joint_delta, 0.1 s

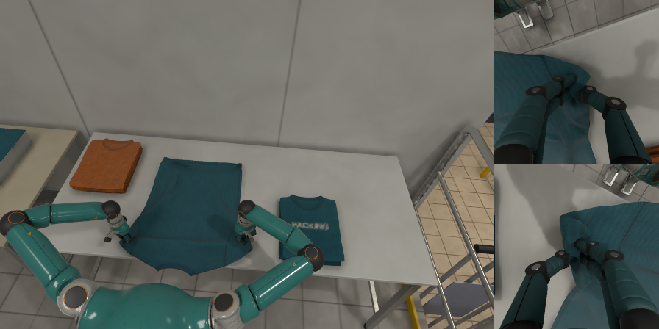R joints 101 84 -69 117 97 -86 -59, 461 -265 61, -1 0 -100, -43 90 1, 0, tips 0 -9 146, 12 4 147, -12 5 148. L joints 135 86 -116 125 -82 65 130, 425 262 32, 0 0 -100, 35 94 0, 0, tips 0 5 145, 12 -7 146, -12 -8 145. Torso joints 375. Base. Camera -235 -281 1332, 67 2 -74, 8 -100 4

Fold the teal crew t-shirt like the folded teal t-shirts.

R505508506483510489478500t500532479i500477487m500473484 Lt500471481i500524488m500519490
